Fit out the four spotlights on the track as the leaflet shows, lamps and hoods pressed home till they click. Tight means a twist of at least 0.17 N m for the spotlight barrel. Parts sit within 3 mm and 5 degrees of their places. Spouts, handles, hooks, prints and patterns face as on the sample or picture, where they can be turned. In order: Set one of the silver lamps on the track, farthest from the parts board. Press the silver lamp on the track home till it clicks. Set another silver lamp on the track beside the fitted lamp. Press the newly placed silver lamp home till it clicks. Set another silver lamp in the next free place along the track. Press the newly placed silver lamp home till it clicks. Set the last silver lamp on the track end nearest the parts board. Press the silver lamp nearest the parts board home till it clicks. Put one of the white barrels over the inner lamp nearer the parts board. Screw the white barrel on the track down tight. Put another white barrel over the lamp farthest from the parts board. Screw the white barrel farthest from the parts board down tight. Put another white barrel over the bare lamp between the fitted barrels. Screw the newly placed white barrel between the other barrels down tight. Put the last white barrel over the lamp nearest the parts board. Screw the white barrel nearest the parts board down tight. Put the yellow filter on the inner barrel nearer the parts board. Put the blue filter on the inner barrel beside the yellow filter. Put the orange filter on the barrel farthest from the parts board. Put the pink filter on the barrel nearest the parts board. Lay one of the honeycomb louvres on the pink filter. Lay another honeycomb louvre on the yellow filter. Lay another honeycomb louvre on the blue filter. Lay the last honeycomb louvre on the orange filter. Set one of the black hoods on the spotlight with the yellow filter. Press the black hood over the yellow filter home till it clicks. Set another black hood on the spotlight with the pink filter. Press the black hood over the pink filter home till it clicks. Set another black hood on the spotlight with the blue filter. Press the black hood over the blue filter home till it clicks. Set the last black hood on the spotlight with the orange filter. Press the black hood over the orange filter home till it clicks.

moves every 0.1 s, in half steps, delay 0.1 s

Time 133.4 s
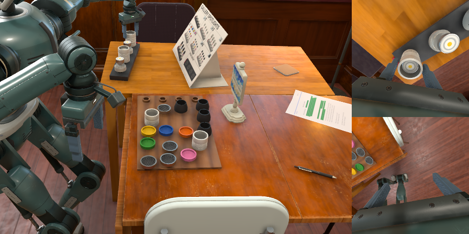C536 R461635407500600500480500402110e399608375 L451692698501600500437501422061e406622639

L500500500498390498500
L500500500498390498500
L500500500500388500500e502504498
L500500500500388500500
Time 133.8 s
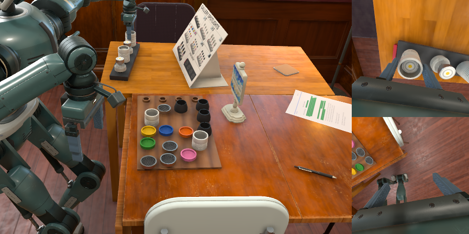C536 R461635407500600500481500402110e399608375 L451692698500600500512500401061e406622639

L500500500500388498500
L500500500500388498500
L500500500500388498500
L500500500500388498500
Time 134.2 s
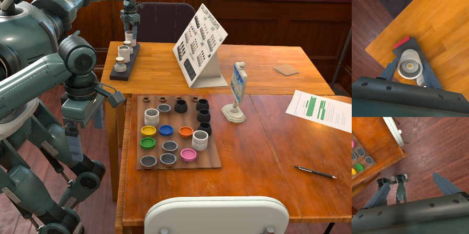C536 R461635407500600500481500402110e399608375 L451692698501600500580500440061e406622639

L500500498500388498500
L500500498500388498500
L500500500498388500500
L500500502498388500500
